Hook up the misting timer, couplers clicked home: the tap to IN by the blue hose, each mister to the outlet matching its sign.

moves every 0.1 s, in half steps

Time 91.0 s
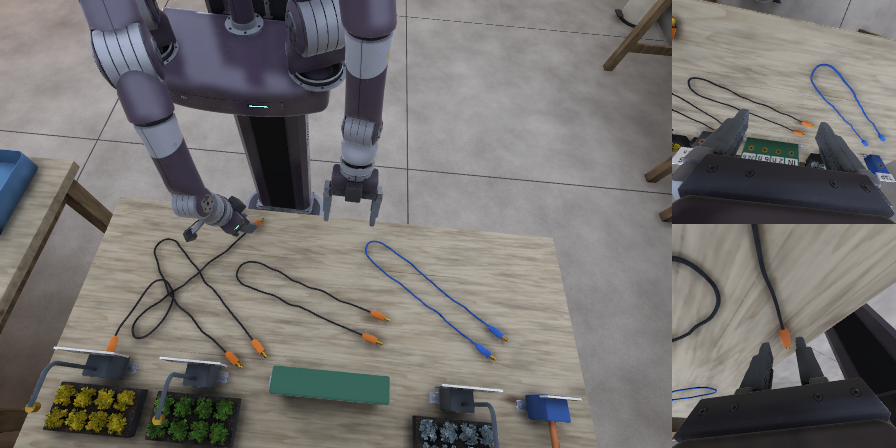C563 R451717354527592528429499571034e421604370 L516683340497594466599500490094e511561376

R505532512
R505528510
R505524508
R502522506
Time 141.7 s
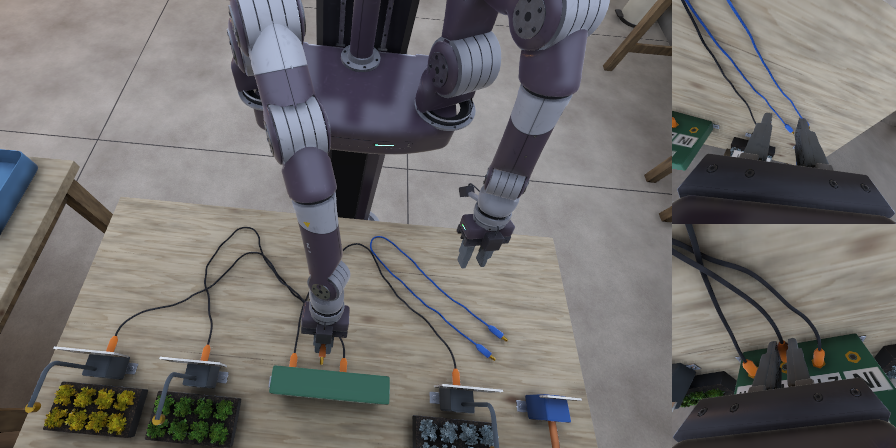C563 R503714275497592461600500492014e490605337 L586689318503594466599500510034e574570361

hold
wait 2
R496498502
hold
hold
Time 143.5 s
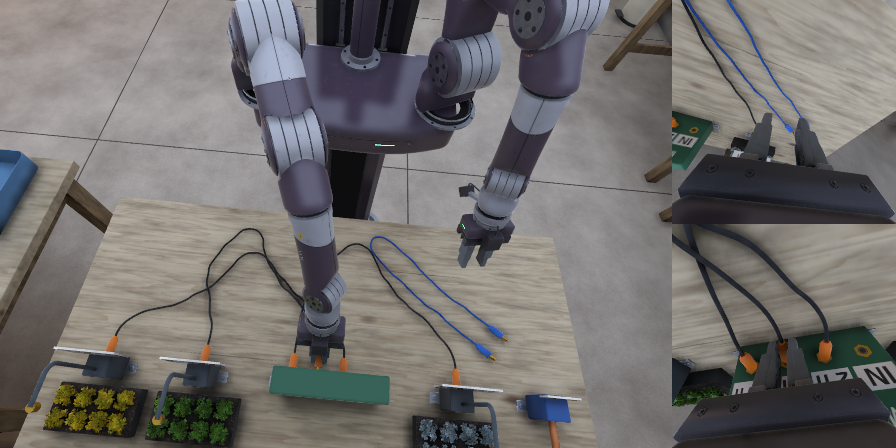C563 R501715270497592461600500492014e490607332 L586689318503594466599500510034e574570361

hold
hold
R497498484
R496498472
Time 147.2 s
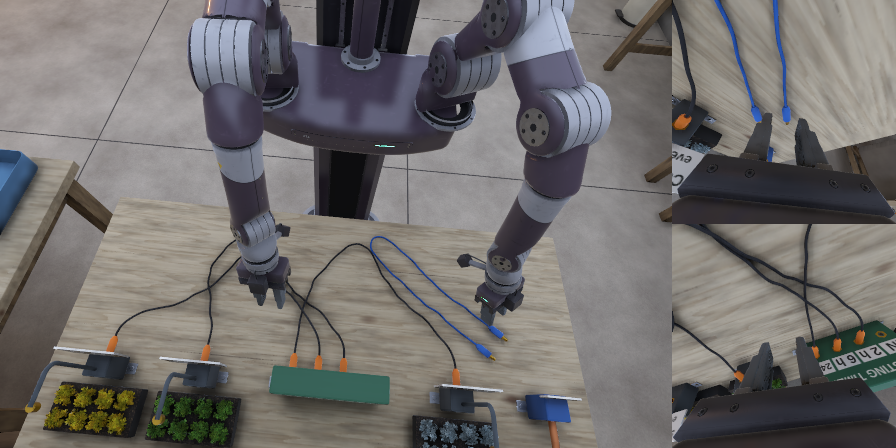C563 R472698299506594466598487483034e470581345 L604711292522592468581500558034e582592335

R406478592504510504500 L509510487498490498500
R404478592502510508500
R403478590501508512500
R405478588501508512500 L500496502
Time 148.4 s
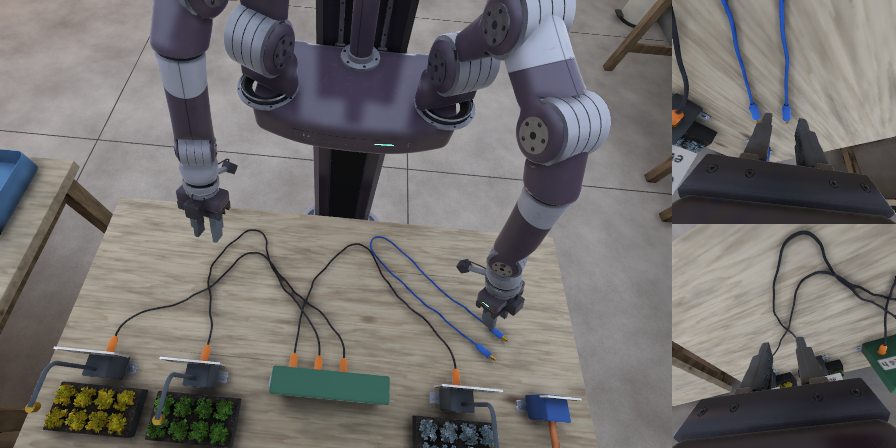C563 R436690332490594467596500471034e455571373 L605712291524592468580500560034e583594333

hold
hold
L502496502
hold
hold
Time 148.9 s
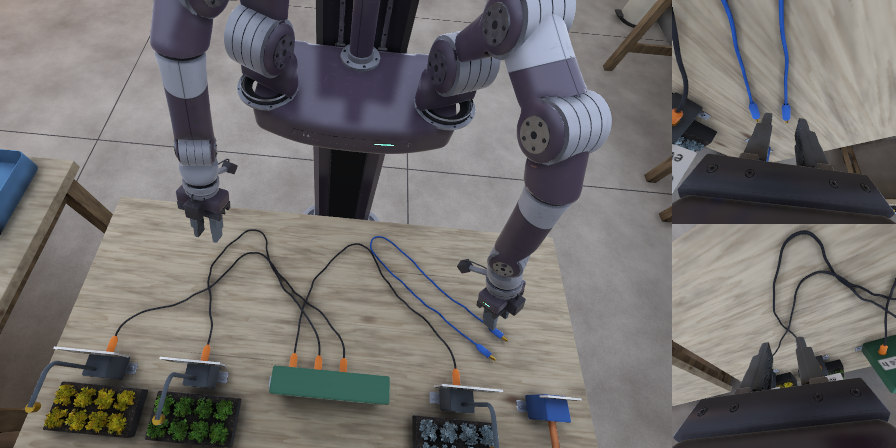C563 R436690332490594467596500471034e455571373 L605712291524592468580500560034e583594333

L500500500500498500500
L504508496500492500500
L510516493500486500500
L513524491500482500500
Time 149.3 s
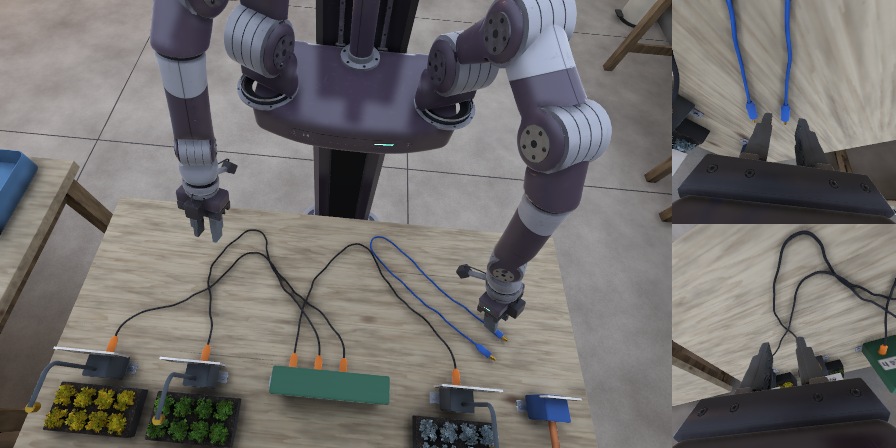C563 R436690332490594467596500471034e455571373 L607714290526592470575500566034e583595330

L515530489500478500500
L513532489500480498500
L511530491500486498500
L508530494
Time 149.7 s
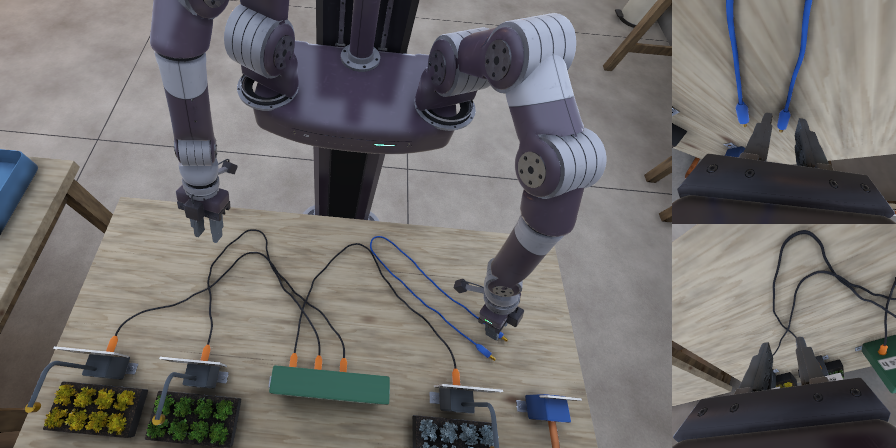C563 R436690332490594467596500471034e455571373 L610722287530592474566499575034e584602324

L506528496498496500500
L504516498
hold
L500500500
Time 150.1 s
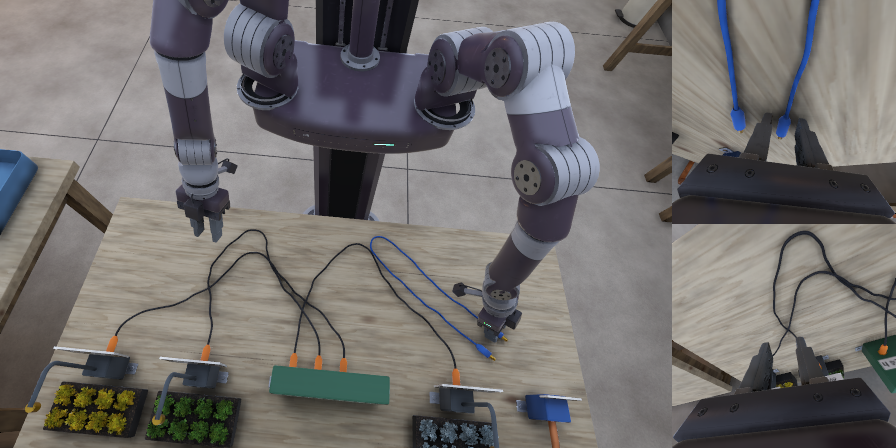C563 R436690332490594467596500471034e455571373 L610725287530592474565500576034e585606323

hold
R500498502 L500500500500502500466
hold
hold
hold
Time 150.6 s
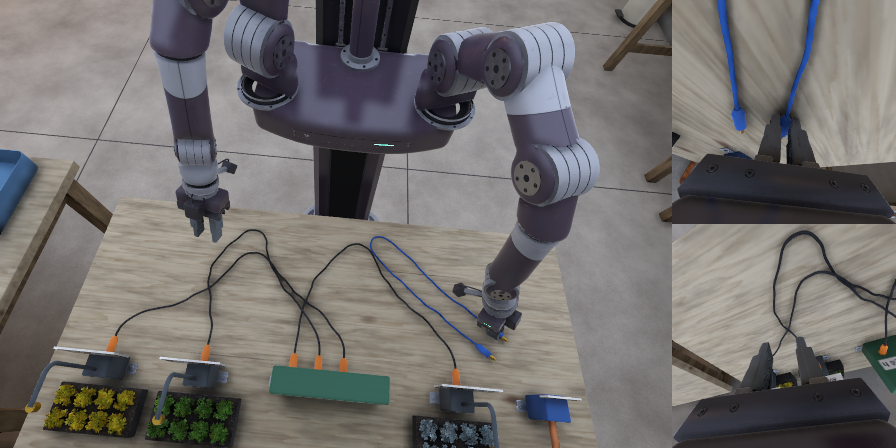C563 R436690332490594467596500471034e455571373 L610725286530592473566500575014e585606323

hold
hold
L500482502500510500500
L502462500500520500500
L508446494500532502500
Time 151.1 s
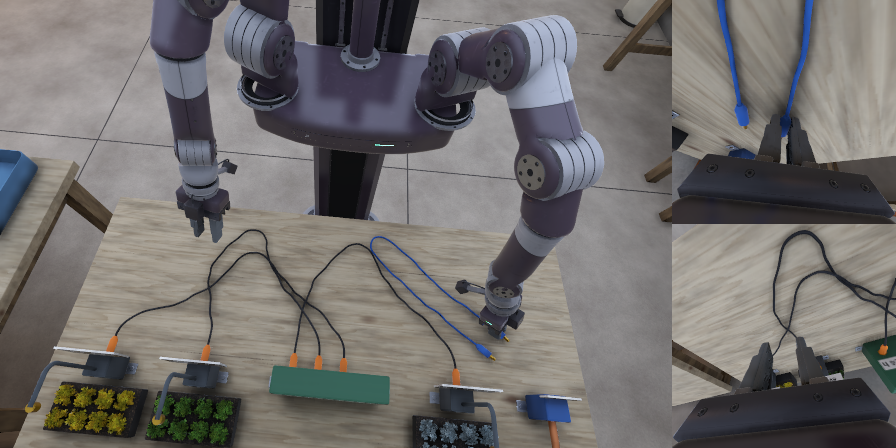C563 R436690332490594467596500471034e455571373 L610721286528592471571500570013e585603325

L519442485500540502500
L540446469500548500500
L562454458500552500500
L579470449500556500500
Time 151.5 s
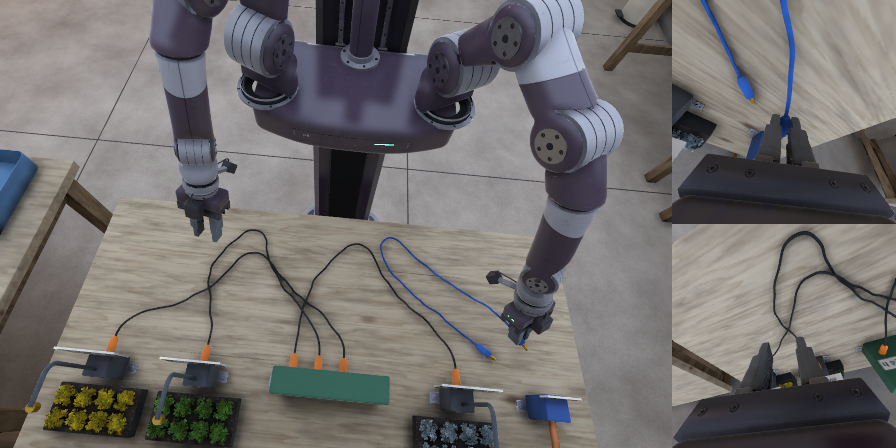C563 R436690332490594467596500471034e455571373 L618710280517592464591500542013e591599334

L585482447498558500500
L577496449498554500500
L565504454498546500500
L548508465498536498500
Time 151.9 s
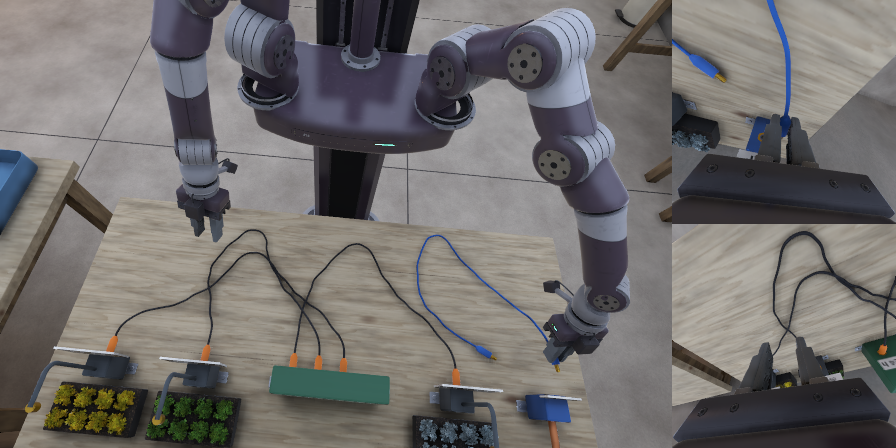C563 R436690332490594467596500471034e455571373 L635709270501592461600501504013e601614337

L535506476496524498500e533534484
L517502487498512500500
hold
hold
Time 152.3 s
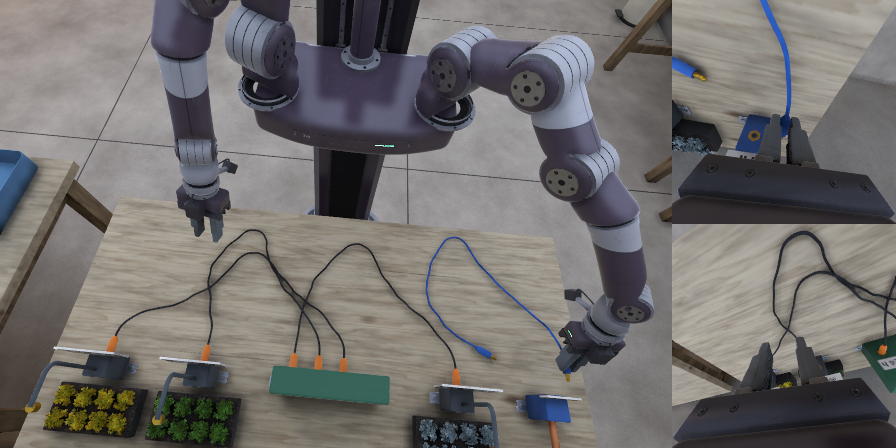C563 R436690332490594467596500471034e455571373 L640711266496592461600501492013e606619334

L498496502498500498500
hold
L498498502500500500500
hold
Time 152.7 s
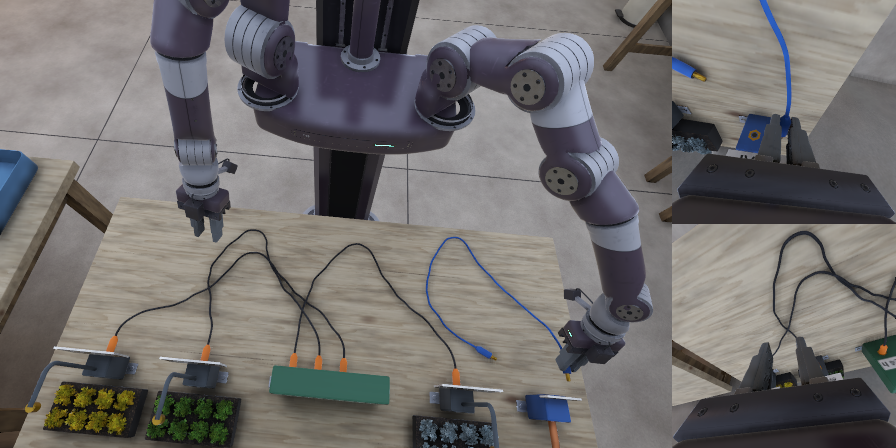C563 R436690332490594467596500471034e455571373 L640711267497592460600500492013e605618335

hold
hold
L484500499
L468504496
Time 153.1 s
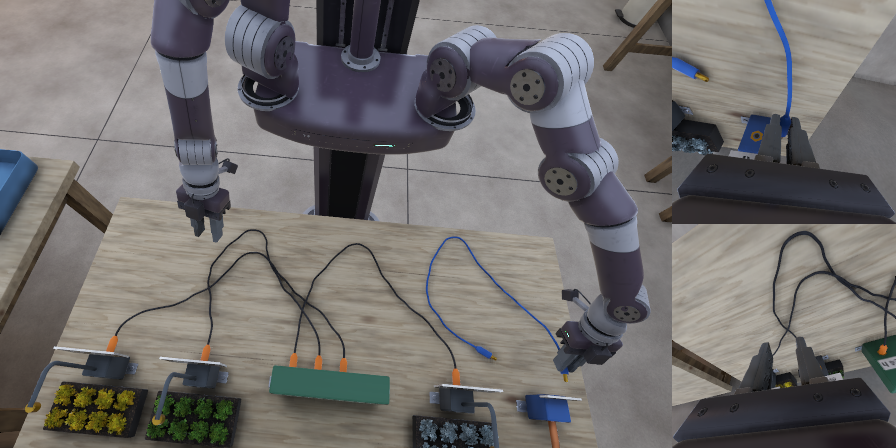C563 R436690332490594467596500471034e455571373 L638711266497592460600500492013e605618334

L455508493
L451508493498500500500
L456506495
L464506496
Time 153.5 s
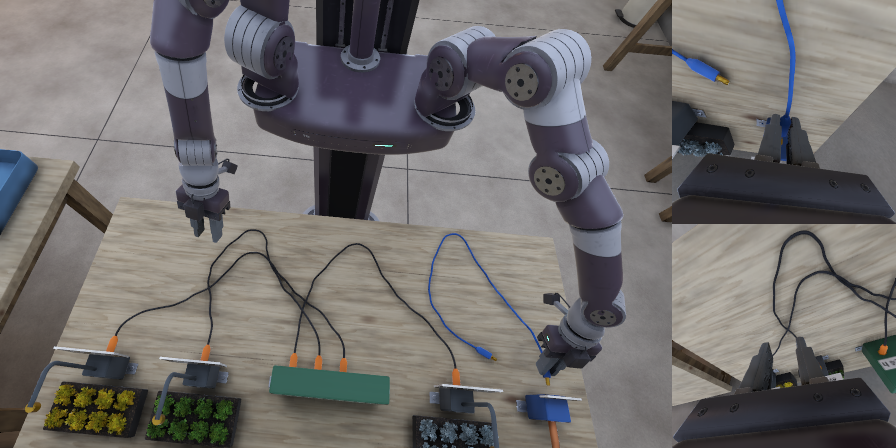C563 R436690332490594467596500471034e455571373 L628713264497591460600500492013e600617333

L480502499
hold
L498498502
hold
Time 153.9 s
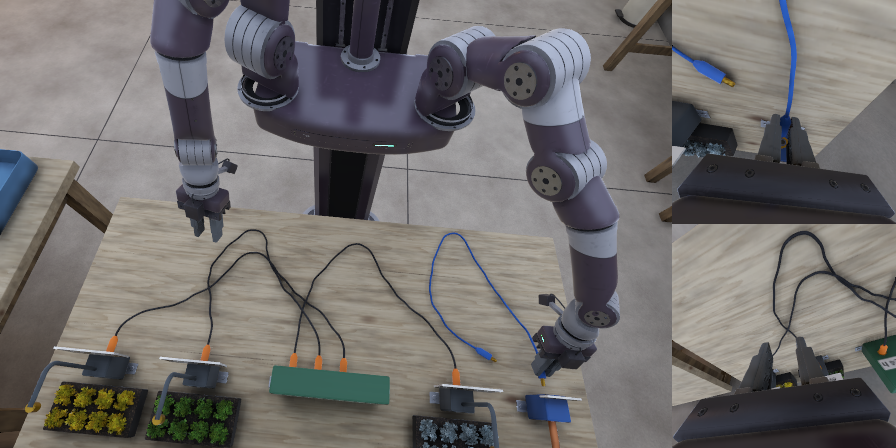C563 R436690332490594467596500471034e455571373 L627714264497591460600500492013e599617333

hold
hold
L503496492
L507496482
L505500480
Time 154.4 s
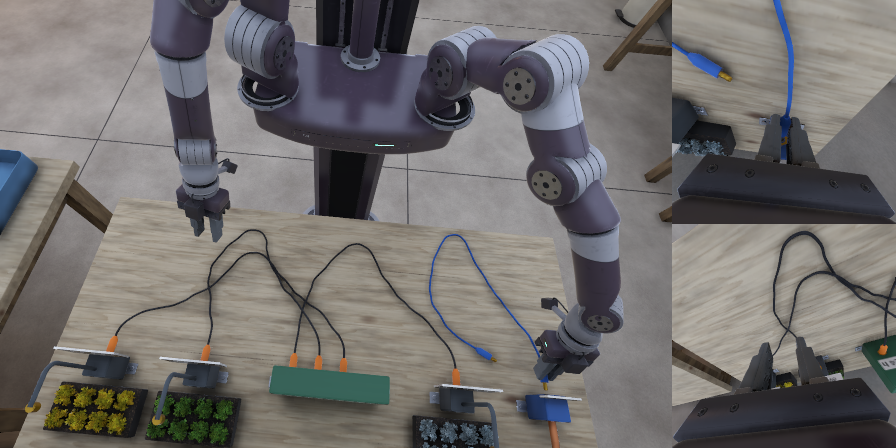C563 R436690332490594467596500471034e455571373 L628714261497591460600500492013e599618332

L501502484500500498500
L497500486
L497496486
L498496492
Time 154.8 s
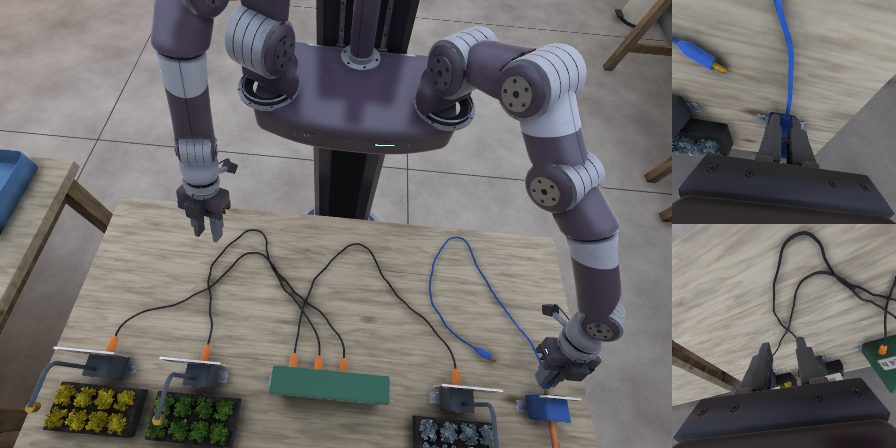C563 R436690332490594467596500471034e455571373 L628714259498592460600499493013e599620329

hold
hold
L497496484
L496496472
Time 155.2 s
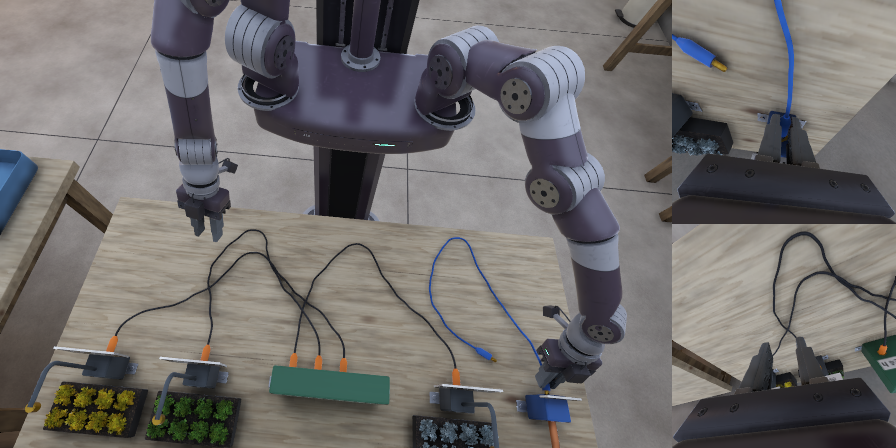C563 R436690332490594467596500471034e455571373 L628714257497592461600500493013e599621329

L496496464
L496496460
L496496460
Le499506490
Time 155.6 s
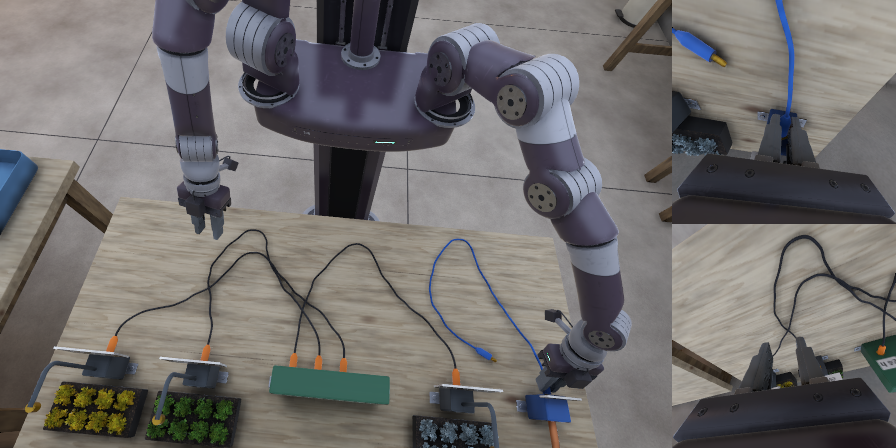C563 R436690333490594467596500471034e455571373 L628714256497593463600500493014e599624326

hold
hold
L496496468
L496496464
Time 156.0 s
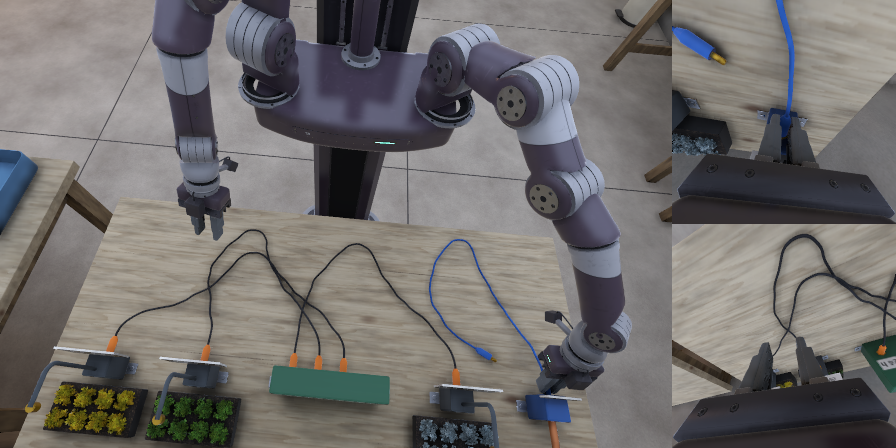C563 R436690333490594467596500471034e455571373 L628714256497593463600500493014e600623325

hold
hold
hold
L497496482
L498496496
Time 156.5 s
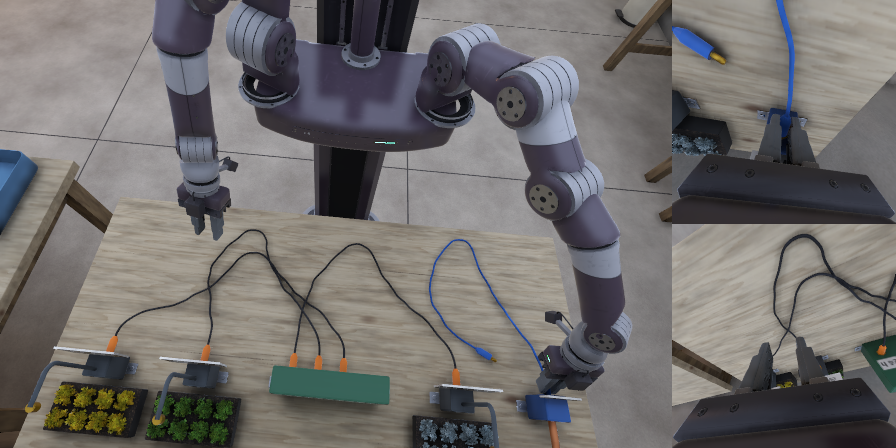C563 R436690333490594467596500471034e455571373 L628714255497593463600500492014e599623326

L498496504
L497496508
L496496504
L496496502500500502520
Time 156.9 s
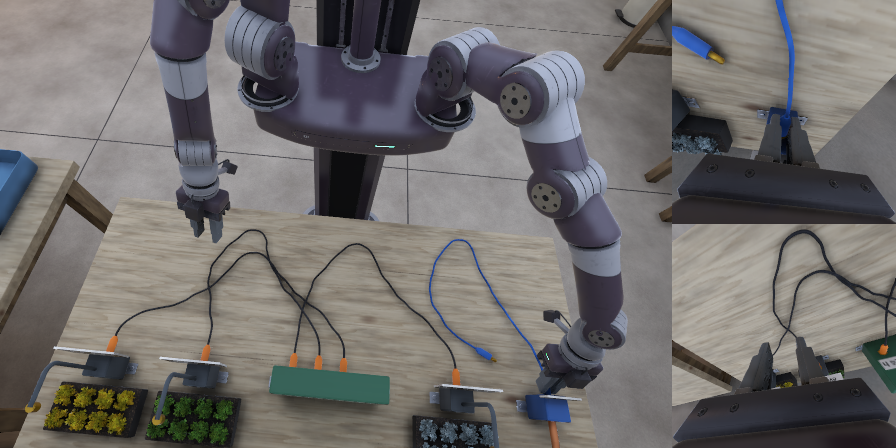C563 R436690332490594467596500471034e455571373 L628714255498592460600499492014e599621327

hold
hold
hold
hold
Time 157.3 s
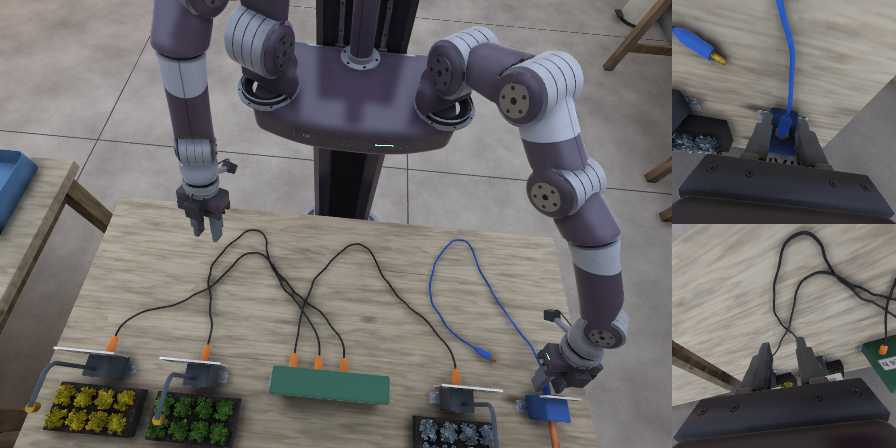C563 R436690332490594467596500471034e455571373 L628714256497592460600500492034e600621327

hold
L499480510
L495460520500498498500
L480452531500484500500
L462456538500466500500
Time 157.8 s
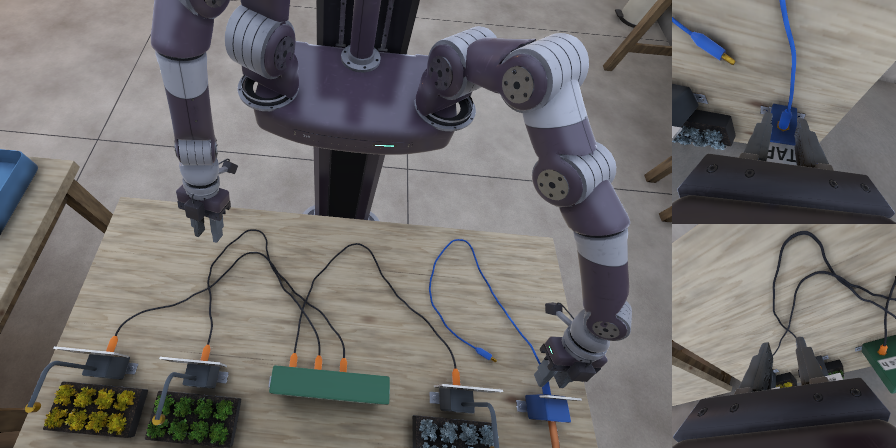C563 R436690332490594467596500471034e455571373 L626708259499592460600500497034e598612330

L450472539500456500500
L448488535502454500500
L448498531504454500500
L454502527502458500500e465462482
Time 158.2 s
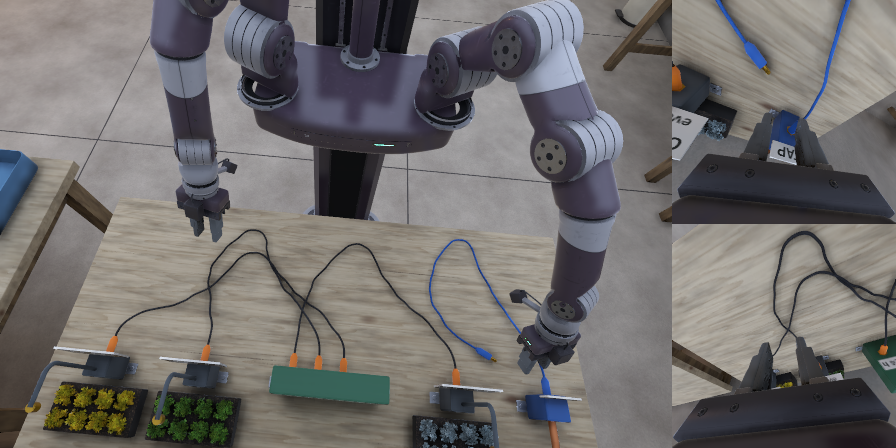C563 R436690332490594467596500471034e455571373 L616705266513592462595499530034e590598329

L457506523500464502500
L463508520500466502500
L467506522500466502500
L467506522500468500500
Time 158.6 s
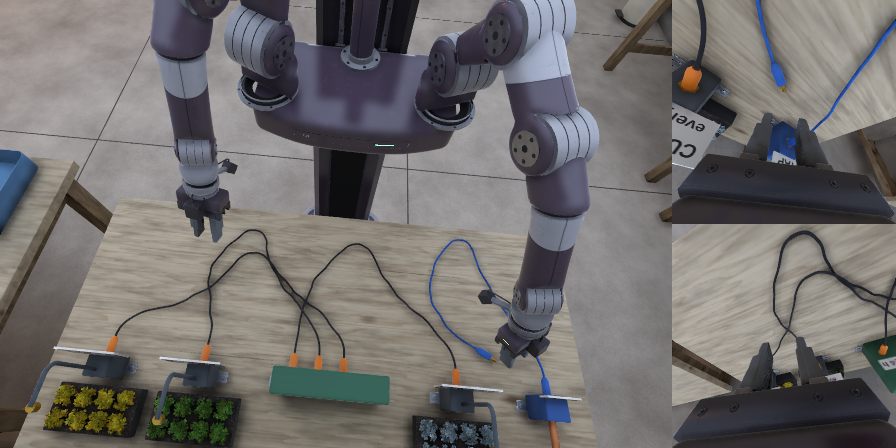C563 R436690332490594467596500471034e455571373 L608706270521592467585500553034e581600332

L459512525500462500500
L450518531500450500500
L448520531500450500500e456522509
L456518527500458500500e470510494
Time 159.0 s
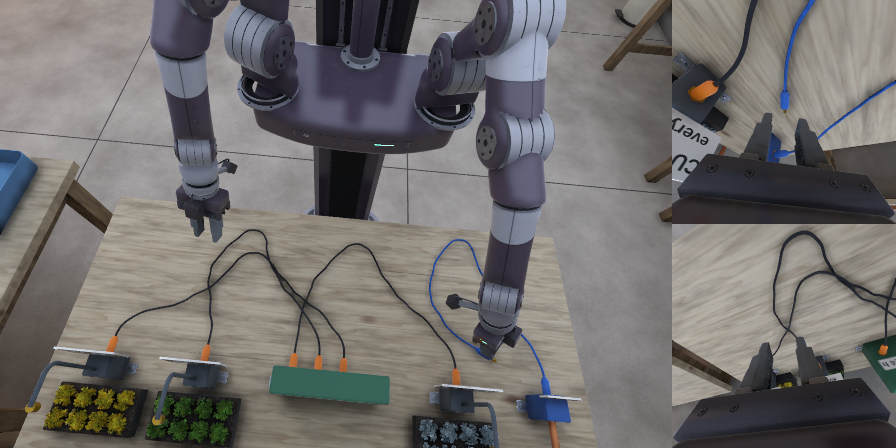C563 R436690332490594467596500471034e455571373 L598710276531592475564500577034e572606337

L471512520500472502500e481504491
Le494502496
hold
hold
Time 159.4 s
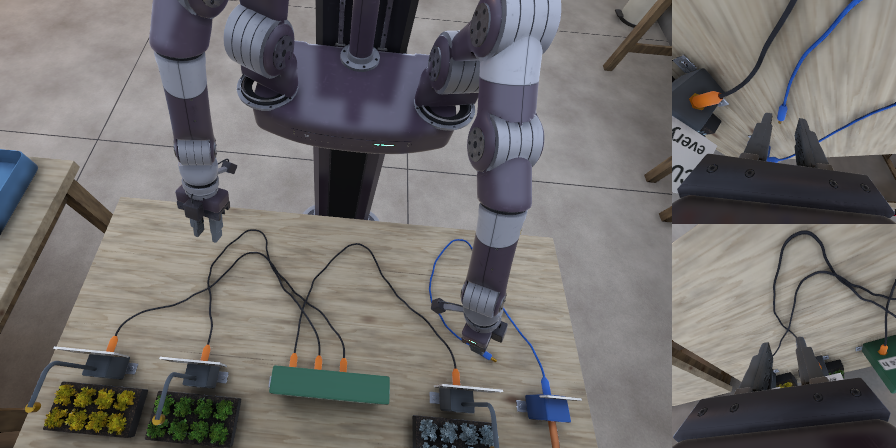C563 R436690332490594467596500471034e455571373 L594712278533592479554500584034e569606336

hold
L508512496
L517526489
L523534487
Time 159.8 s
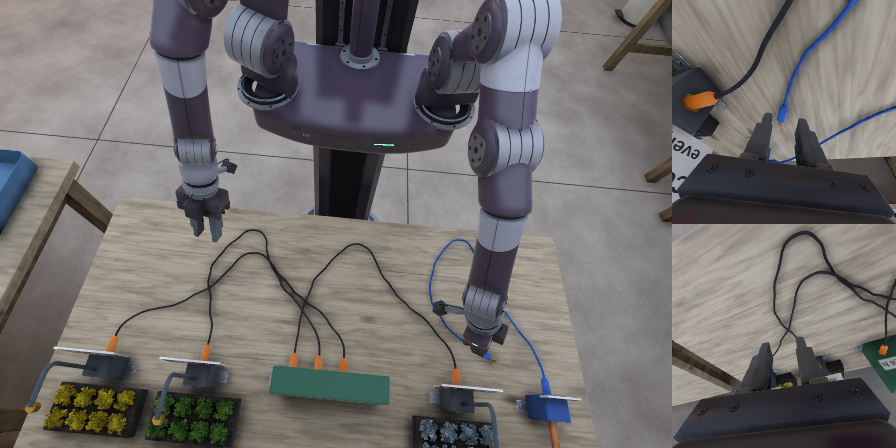C563 R436690332490594467596500471034e455571373 L596714277533592479554500584034e570609334

L521536487500500502500
L517532489
L512528495
L506524498
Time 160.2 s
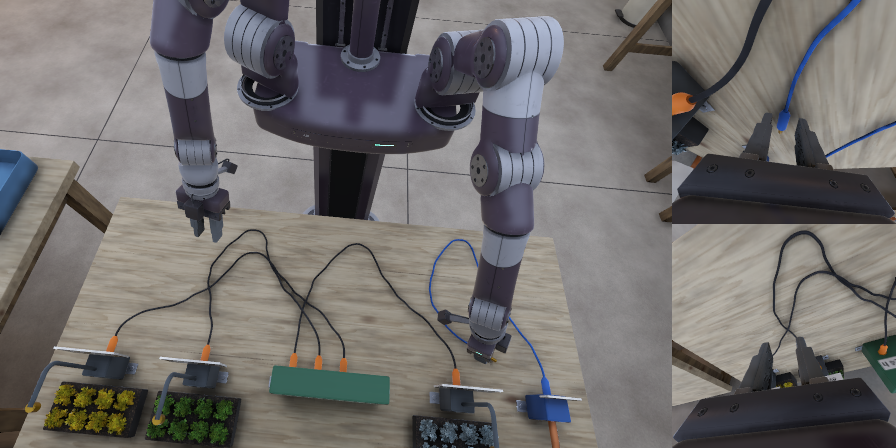C563 R436690332490594467596500471034e455571373 L600722274532593480554500584034e573616331

L504522498
L502514500
hold
L502504502500500500466
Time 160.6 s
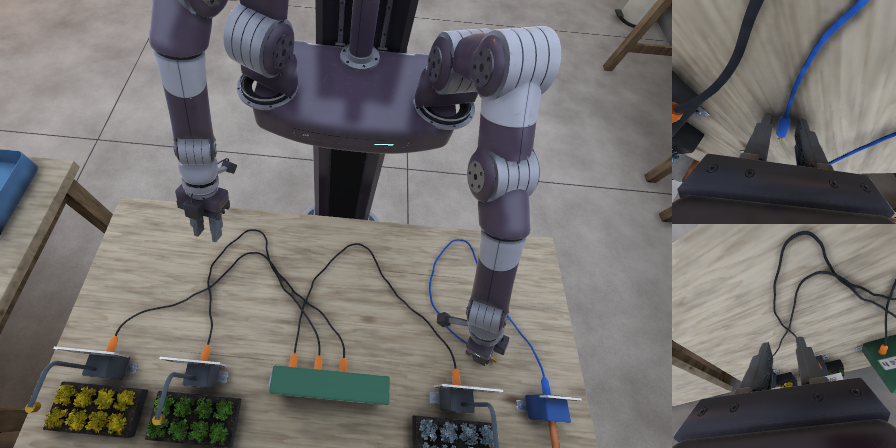C563 R436690332490594467596500471034e455571373 L600725274532592479554500584034e573619331

hold
hold
hold
hold
hold
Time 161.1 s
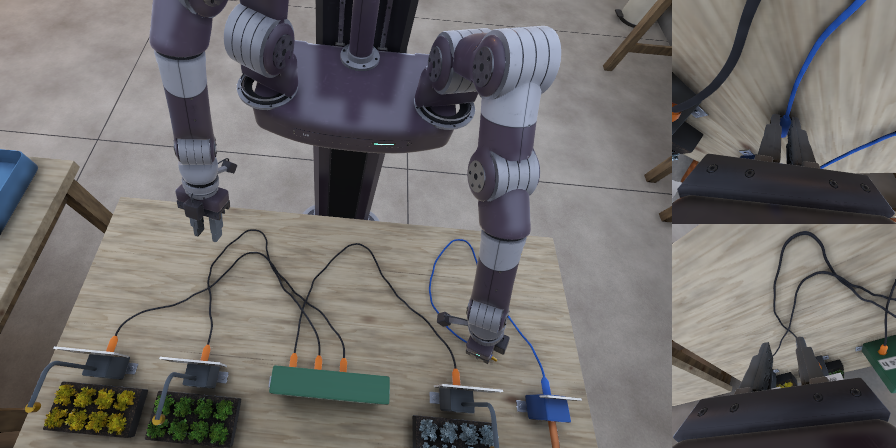C563 R436690332490594467596500471034e455571373 L600725274532593480554500584013e573619331

L498480500500508500500
L494458498500516500500
L480440503500524500500
L461436510500530500500
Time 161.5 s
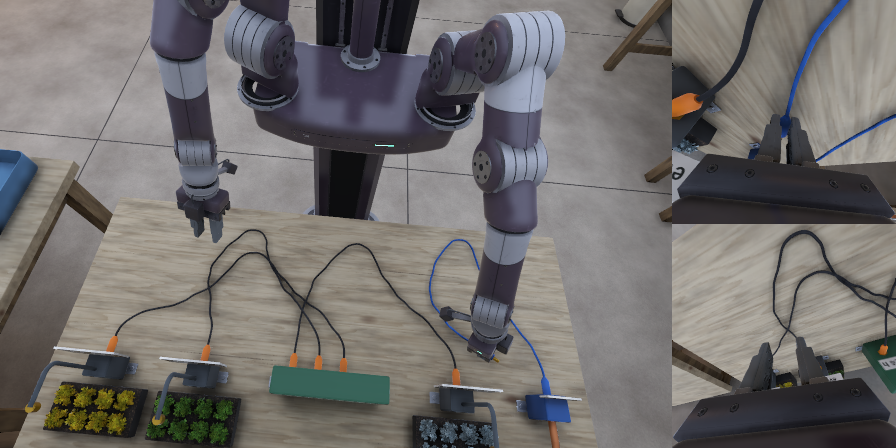C563 R436690332490594467596500471034e455571373 L599718274530592476562500578013e573611332

L431438516500536500500
L405444522500540500500
L389454521500544500500
L379464518502546502500
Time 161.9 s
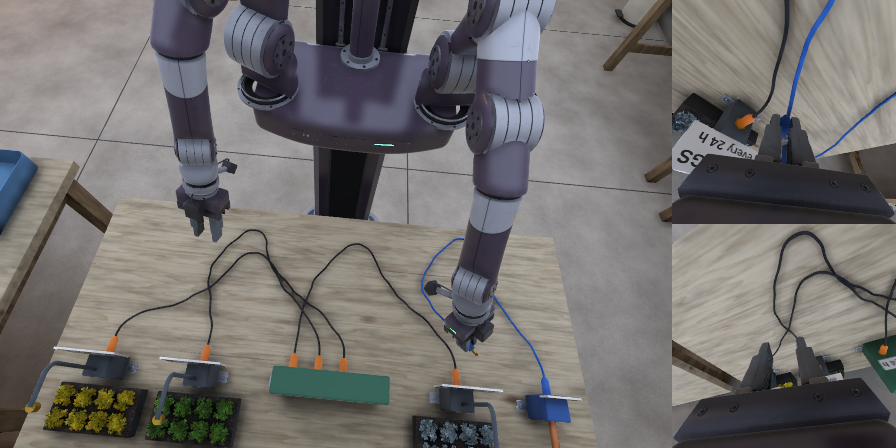C563 R436690332490594467596500471034e455571373 L580706277523592468582500557013e565599340

L370482510502548502500
L368500502500550502500
L369518494500550502500
L371528488500550502500
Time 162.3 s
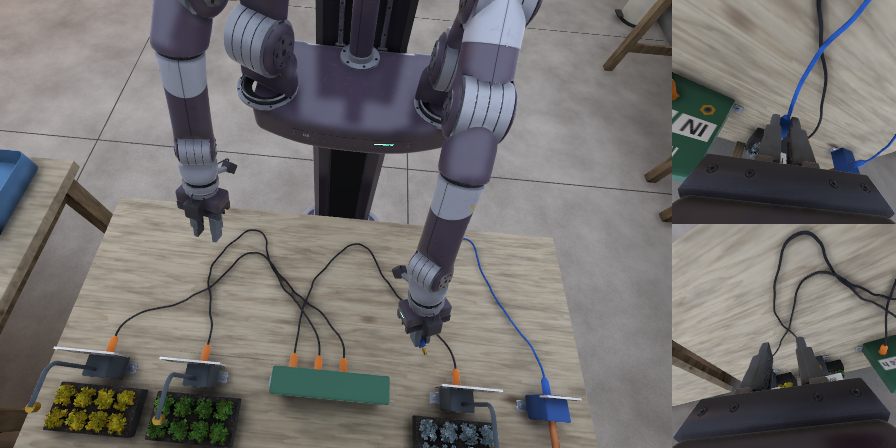C563 R436690332490594467596500471034e455571373 L553705277510592463597499525014e555597341

L383532487500546502500
Re500500502 L399532488500538502500e451516457
L423528491500530502500e462516464
L445520493500522502500e473518480
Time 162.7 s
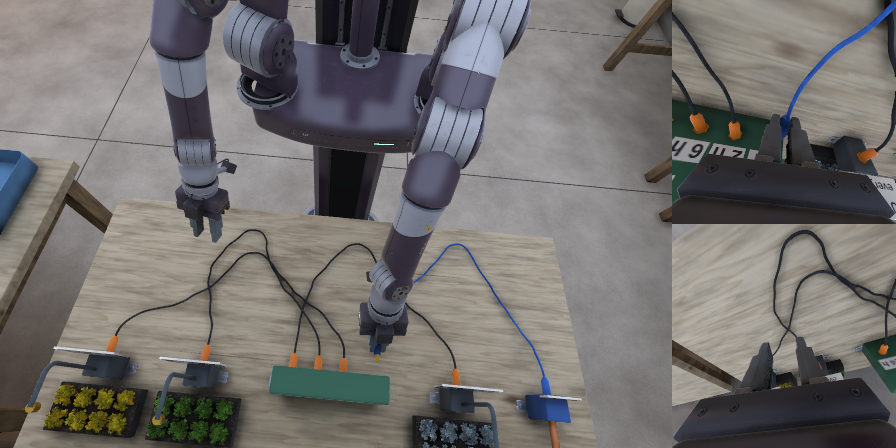C563 R435690332490594467596500471034e455571373 L532712274500593462600499497014e545601334

L472510498e487512491
L490502501e496502494
hold
hold
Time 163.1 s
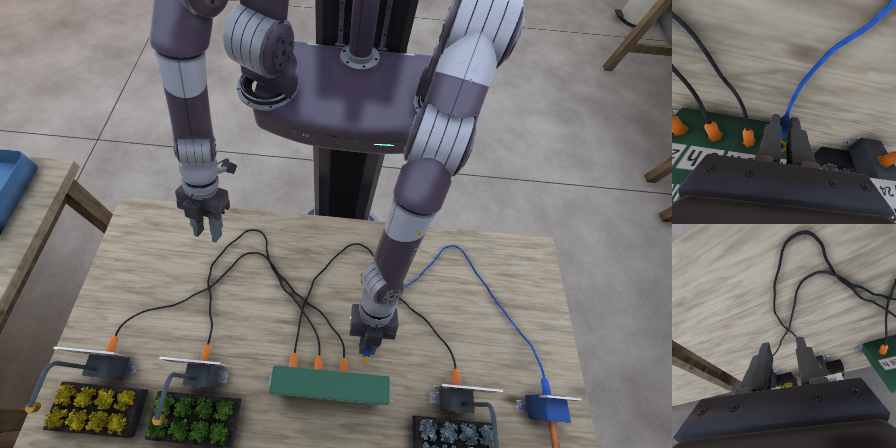C563 R436690332490594467596500471034e455571373 L528714274497592462600500493014e543603332

hold
hold
L502498502
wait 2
L503498490
L507498480500502500500
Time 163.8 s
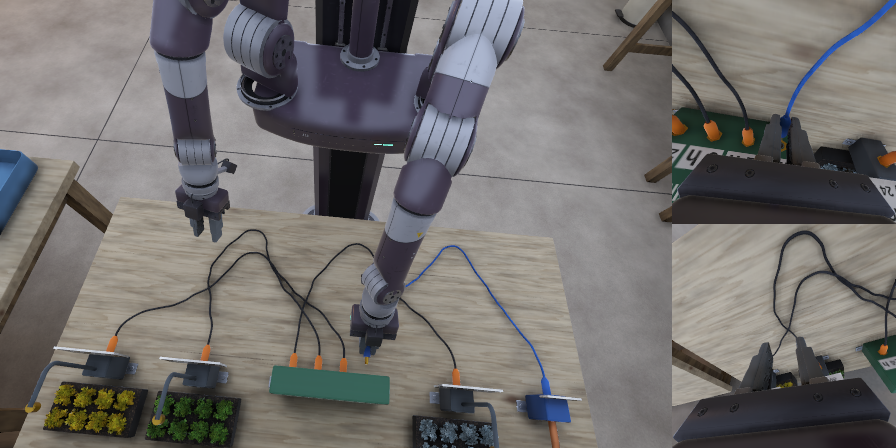C563 R436690332490594467596500471034e455571373 L528714273497592462600500493014e543602331

L507498478
L505498478
L503500482
L501500488
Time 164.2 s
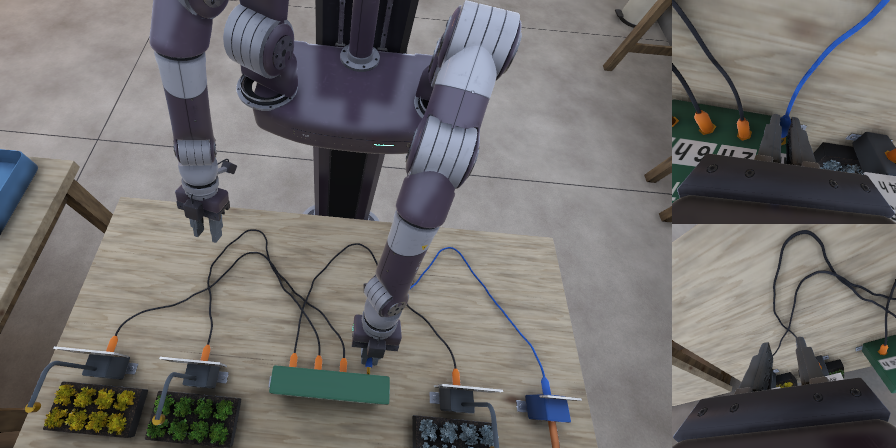C563 R436690332490594467596500471034e455571373 L529714268497593462600500492014e543603327

L499500488
L499498488
L501498492
L502498496498500502500
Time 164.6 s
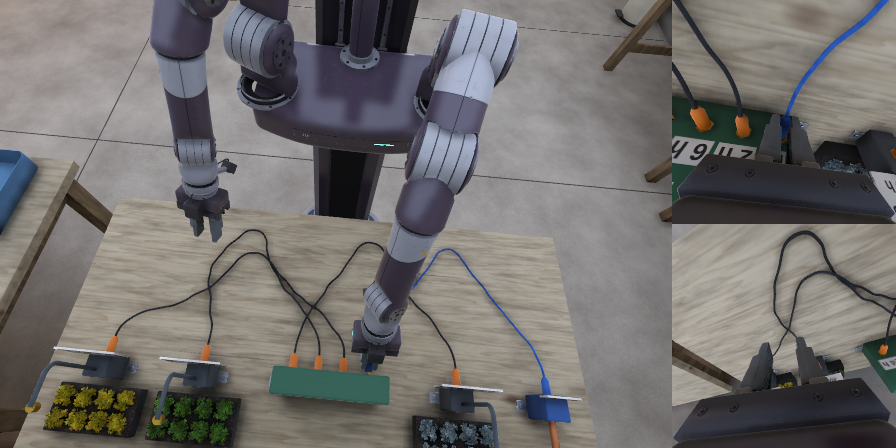C563 R436690332490594467596500471034e455571373 L529714265497593462600500492014e542603324

hold
hold
L499496486
L498496472
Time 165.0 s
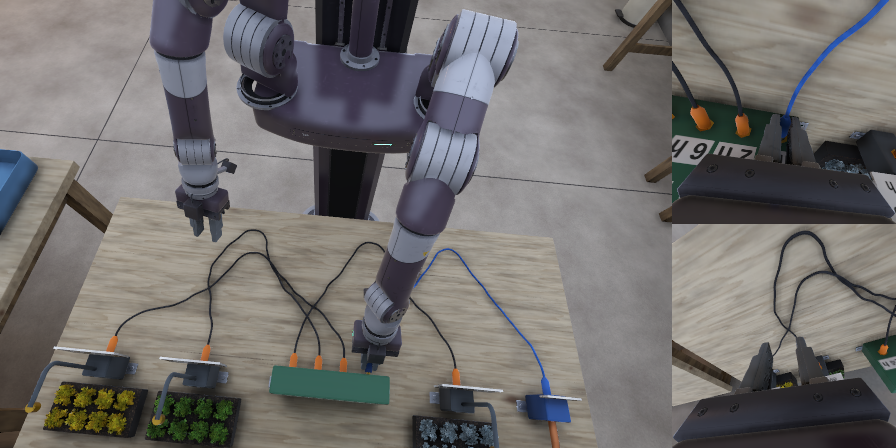C563 R436690332490594467596500471034e455571373 L529714265496593462600500492014e543603324

L498496464
L498496462
L498496462
hold
